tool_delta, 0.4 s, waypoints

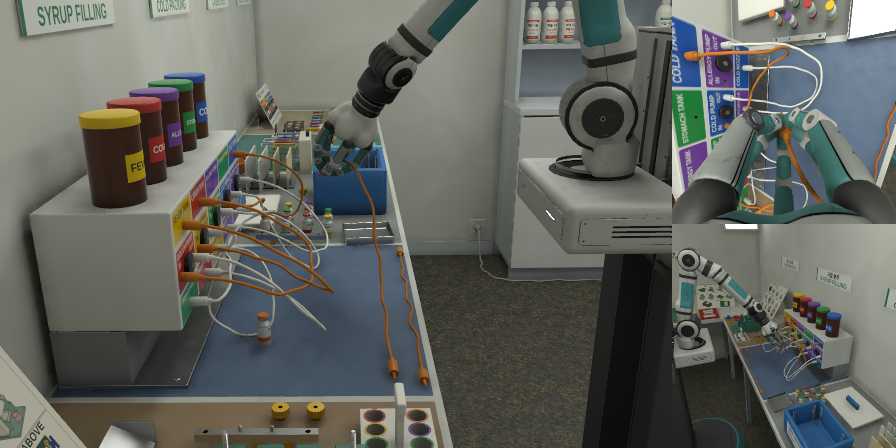R -23 336 1329, -49 82 30, 43 52 -74, 8, tips 0 -10 145, 10 -4 146, 8 10 146, -8 11 146, -11 -4 146. Base. Camera 1375, -1 33 94, 100 2 0

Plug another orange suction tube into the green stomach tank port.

R450477501511448492515t500524484i470511474m477472471r521472472l531510474 B500500500
